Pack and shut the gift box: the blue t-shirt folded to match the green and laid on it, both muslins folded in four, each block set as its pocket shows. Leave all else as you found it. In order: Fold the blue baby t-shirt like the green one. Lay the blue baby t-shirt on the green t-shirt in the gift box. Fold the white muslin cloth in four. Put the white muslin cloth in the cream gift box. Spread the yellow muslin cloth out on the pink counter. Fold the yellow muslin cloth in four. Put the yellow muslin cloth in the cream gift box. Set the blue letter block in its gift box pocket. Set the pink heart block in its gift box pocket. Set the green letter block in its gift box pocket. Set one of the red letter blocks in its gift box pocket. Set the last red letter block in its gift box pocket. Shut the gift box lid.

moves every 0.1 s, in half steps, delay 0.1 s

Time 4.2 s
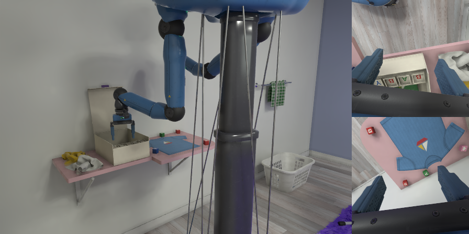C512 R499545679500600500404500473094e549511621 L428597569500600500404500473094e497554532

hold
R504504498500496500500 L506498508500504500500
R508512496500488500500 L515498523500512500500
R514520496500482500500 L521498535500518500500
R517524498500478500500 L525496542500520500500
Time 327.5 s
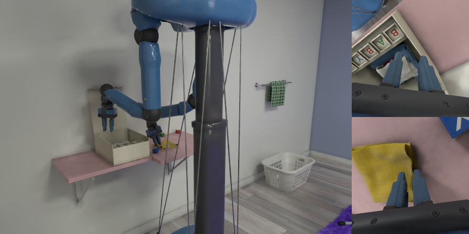C512 R468636655524595519422531446015e529556621 L401593595495600507401494513030e471559548

R499500494
R499500494500500500504
R498500496
R498500496
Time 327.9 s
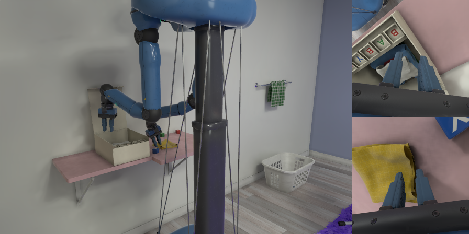C512 R467635654524595519422531446023e529555621 L401593595495600507401494513030e471559548

R497500495
R495500493500500500503
R494498492
R492498491499500502500
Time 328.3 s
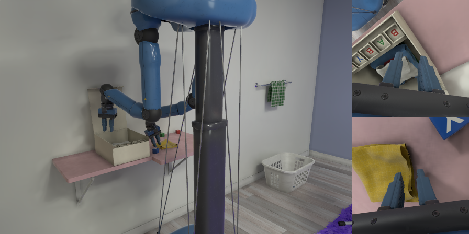C512 R466635653524595519422531446026e527555621 L401593595495600507401494513030e471559548

R492500491
R493500489499500502503
R493498489
R492498491499500502500
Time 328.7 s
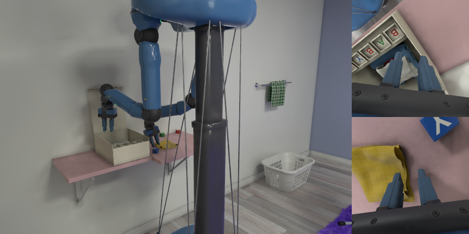C512 R464635651523596518422529445029e526555621 L401593595495600507401494513030e471559548

R494500492497500503500
R495498493497500503503
R498496496
R499492494497498503500
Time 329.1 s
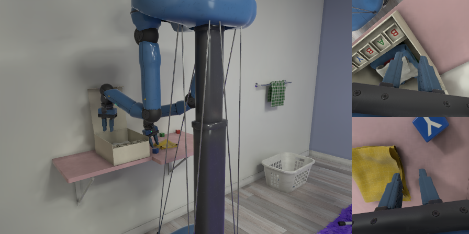C512 R462634650522596517421527445032e526554621 L401593595495600507401494513030e471559548

R499488494496494505500
R499484494495492506503
R499482494493492505500
R502480494493490505500
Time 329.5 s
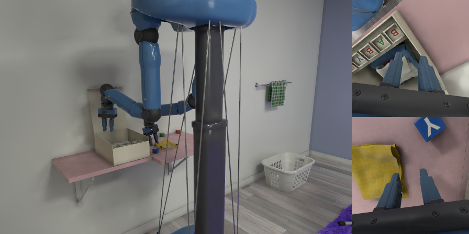C512 R461631649517598514423522440035e529555621 L401593595495600507401494513030e471559548

R502480494493488505500
R501482496495488503500
R504486495495488503500
R508486496495484503500
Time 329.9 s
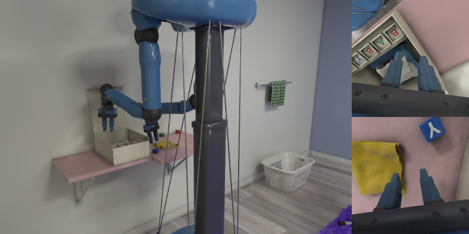C512 R462627648513599511428516432035e533556620 L401593595495600507401494513030e471559548

R511486499493478502500
R514486499493476502500
R518486497494472501500
R520486498496468502500
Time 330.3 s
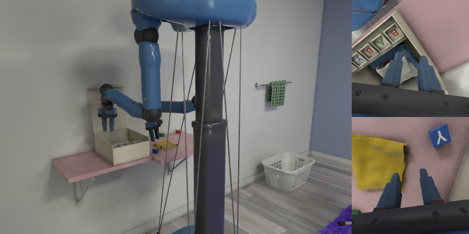C512 R464623648510599508442512419035e537557619 L401593595495600507401494513030e471559548

R521486499495466503500
R523486501493466502500
R526488500494464501500
R526490500494464501500
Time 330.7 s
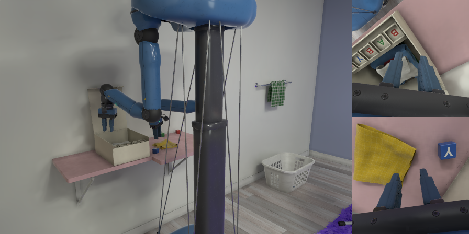C512 R469620649506600505466507406035e543558618 L401593595495600507401494513030e471559548

R527494499494466501500
R524494499497466500500
R523496501499468502500
R523498501497470503500
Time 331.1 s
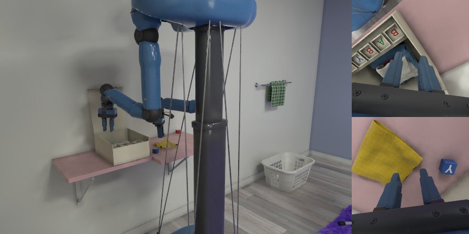C512 R474619649504600504491504401035e548559617 L401593595495600507401494513030e471559548

R524502499497470500500
R523502501497470500500
R524504502499470502500
R524506502499468502500
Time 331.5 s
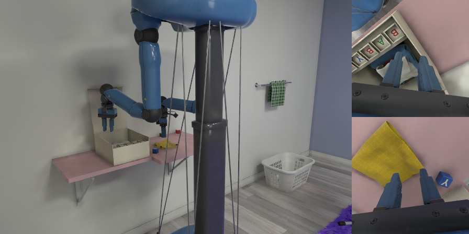C512 R479619650502600502514502401035e553559615 L401593595495600507401494513030e471559548

R526506500497468500500
R524506502499470502500
R514504501499480502500
hold
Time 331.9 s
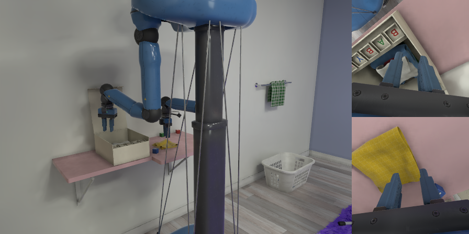C512 R484620650501600501534501406035e557559613 L401593595495600507401494513030e471559548

hold
hold
hold
hold
hold
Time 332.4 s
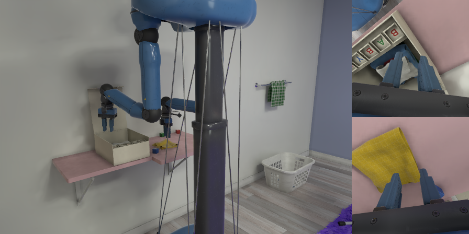C512 R483620651501600501535500406035e557559613 L401593595495600507401494513030e471559548

hold
R511504499500488500500
R520506501499476502500
R523506501499472502500
R520506501499474502500
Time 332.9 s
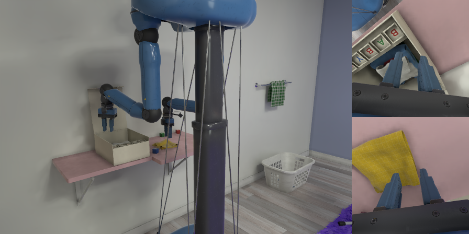C512 R486621651500600500548500412035e559559612 L401593595495600507401494513030e471559548

R517504501499480502500
R513504500500484500500
hold
R503502497500498500500
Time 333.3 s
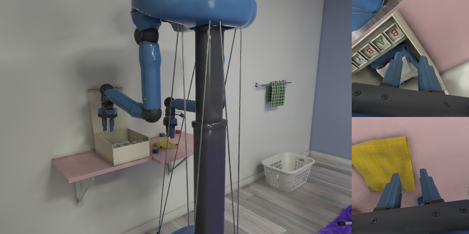C512 R489621651500600500558500418035e561559611 L401593595495600507401494513030e471559548

hold
hold
R503510497502500501500
R501520498
R500526497503500503500
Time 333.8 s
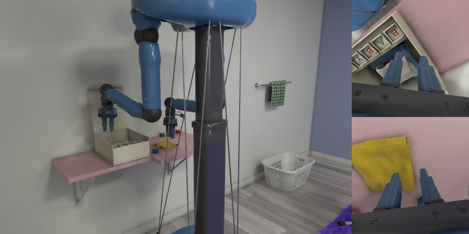C512 R489622651499600500558500418035e561559611 L401593595495600507401494513030e471559548

R497528497503502503500
R500532497503502503500
R498532499503502503500
R500532497503500503500
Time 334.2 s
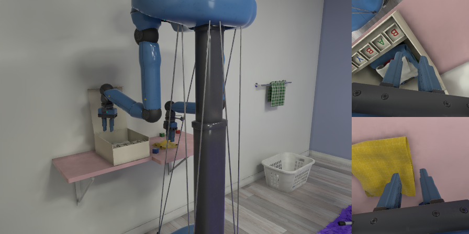C512 R488629651498600502557503418035e561559611 L401593595495600507401494513030e471559548

R498530496503500503500
R500528497
R500522497502502501500
R501518498
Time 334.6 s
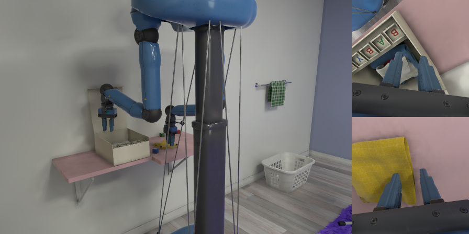C512 R488635651497600503557505418035e561559611 L401593595495600507401494513030e471559548

R501516498
R501514498
R501514498
R501510498
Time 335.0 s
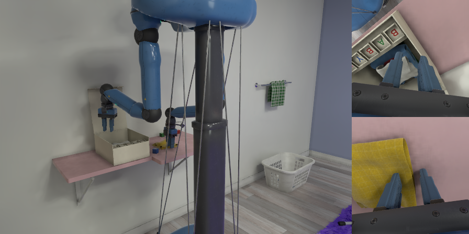C512 R488638651497600504556505417035e560559611 L401593595495600507401494513030e471559548

R501506498
hold
hold
R500502497500500500497
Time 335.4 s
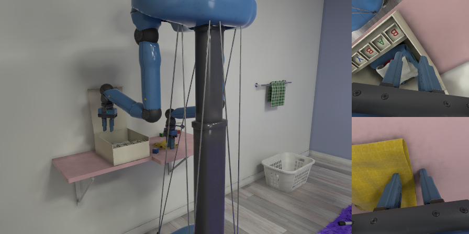C512 R488639651497600504556505417035e560559611 L401593595495600507401494513030e471559548

hold
hold
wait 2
R501502498500500500495
hold
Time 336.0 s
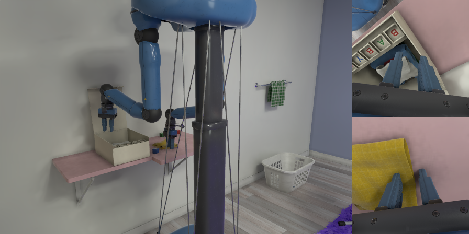C512 R488639651497600504556505417027e560559611 L401593595495600507401494513030e471559548

R501502498500500500496
hold
R500502500500500500494
R499502502
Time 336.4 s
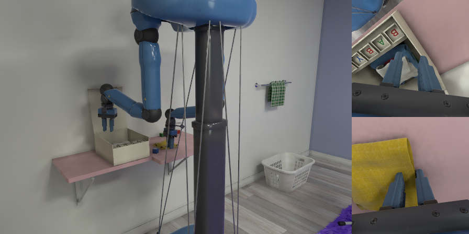C512 R488639651497600504556505417017e560559612 L401593595495600507401494513030e471559548

R499502502500500500496
R497502503
R499502504500500500496
R499502504
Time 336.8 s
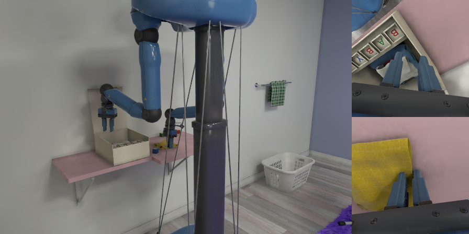C512 R487639652497600504556505417010e559559612 L401593595495600507401494513030e471559548

R497502503502500501497
R497502503
R499506502501500498497
R499506502
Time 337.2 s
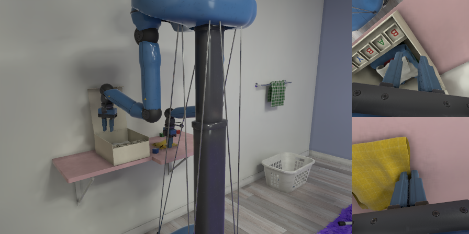C512 R486639653496600504556506417005e558559612 L401593595494600507401494513030e471559548

R502512501
R503512500
R504512498498500499497
hold
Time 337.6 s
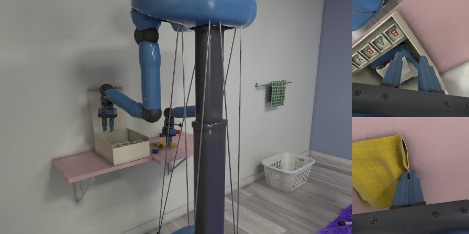C512 R485638654496600505556506417002e557559613 L401593595495600507401494513030e471559548

hold
hold
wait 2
R506504499 L499500492
R503496503502500501500 L499500486
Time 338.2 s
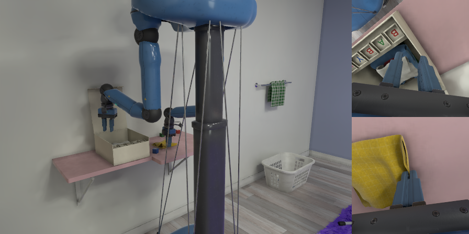C512 R485638654496600505556506417002e557559613 L401593595494600507401494513030e471559548

R499486504503500503500 L498500480502502501500
R496478505504500501500 L498500477
R495472506506500502500 L497500472
R495470506505500504500 L496500471502500501500
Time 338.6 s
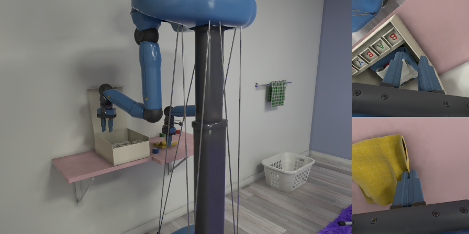C512 R485634656495600507556508418002e558559612 L400593591494600508401493514030e473559547

R495470506505500504500 L496500471502502501500
R494470508505498504500 L497500469500502503500
R492468509506498505500 L495500468500502503500
R493466512509500505500 L494500467502502501500
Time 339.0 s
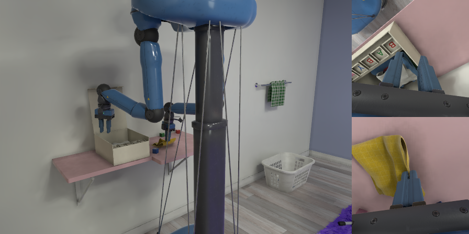C512 R483627658492599510556513418002e560559612 L399592584493599509401492515030e475559546

R491466511509500505500 L495500465
R488464511509498508500 L496500463502502501500
R490462512509498508500 L495498462
R490460512509500508500 L494498464500502503500
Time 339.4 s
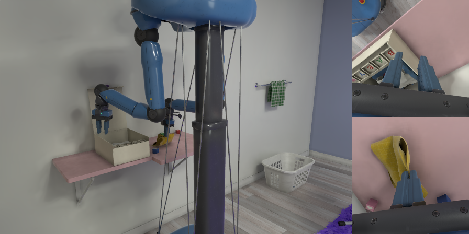C512 R481619661487598517556521420002e561559611 L398592577492599510402491516030e477559547

R491460511511500506500 L495500465500502503500
R492460509511498506500 L495500465502502501500
R492456509509498508500 L495498462502502501500
R491454508509500508500 L495498462502502501500
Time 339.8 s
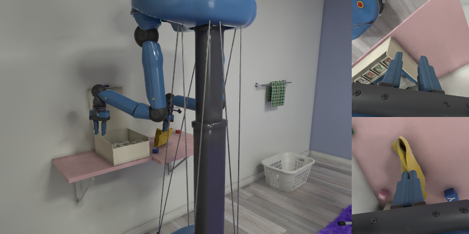C512 R479610664482595524556530422002e562559610 L396591570491599512402489518030e478559548

R492452506511500506500 L494500464502502501500
R491452505511498506500 L494500464
R489452504509498508500 L495500465502500501500
R487452503508500506500 L495500468502502504500
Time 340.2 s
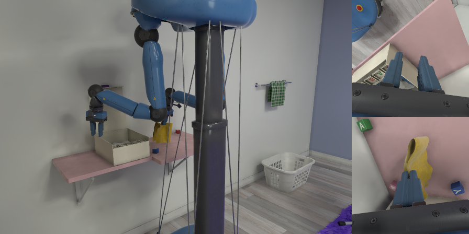C512 R476599666477592531554538425002e562559611 L395591562491599513402488519030e478559549

R489454501508500506500 L495500468
R487456500509498505500 L497498469
R484460497509498505500 L497498472502502501500
R479464494506500505500 L496500473
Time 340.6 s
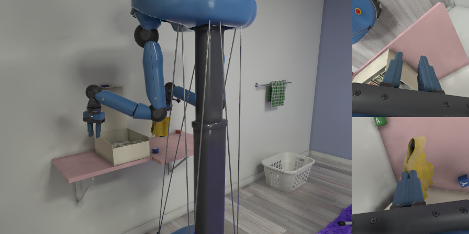C512 R473588666473589536553545428002e561559612 L394590556489598514403486520030e477559550

R475464490506500505500 L495502475
R469464485507498504500 L496500479
R467466483507498504500 L498500480
R469470485506498505500 L498500483502502501500
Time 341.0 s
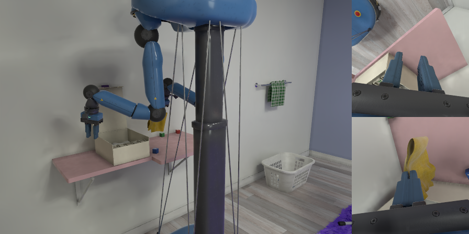C512 R467580664470586540552550431002e556559614 L392590552489598515403486520030e475559550

R474476484505498504500 L502502488
R480480486503500503500
R491490492
hold
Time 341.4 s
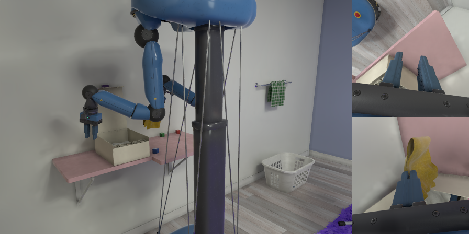C512 R462575662468585543551553433002e552559615 L392590550488598515403485521030e475559551

R500502497
hold
hold
hold
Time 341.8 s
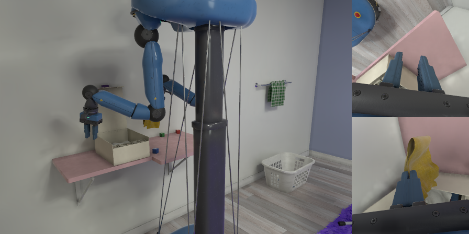C512 R461575662468585543551553433002e552559615 L392590550488598515403485521030e475559551

hold
R503500497502500501500
hold
hold
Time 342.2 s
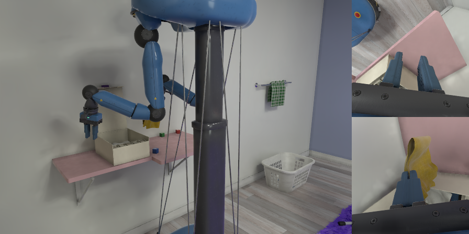C512 R461575662468584543551554433002e552559615 L392590550488598515403485521030e475559551

R501502498
hold
hold
hold
